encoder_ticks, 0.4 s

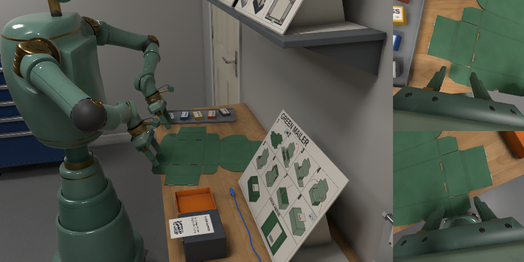R joints 70 42 -110 124 52 -85 -55, 380 -154 60, 43 5 -90, -1 -100 -6, 70. L joints 71 39 -110 122 52 -85 -55, 385 136 61, 44 -6 -90, -1 -100 7, 56. Torso joints 429. Base. Camera 641 -1318 735, -8 89 -44, 100 7 -5
2847,2531,797,3453,2636,1086,1419,70,2852,2497,800,3437,2644,1085,1422,56,429,0,0,2048

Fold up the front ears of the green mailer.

2767,2526,776,3393,2458,1133,1455,53,2772,2482,778,3372,2466,1135,1449,53,429,0,0,2048
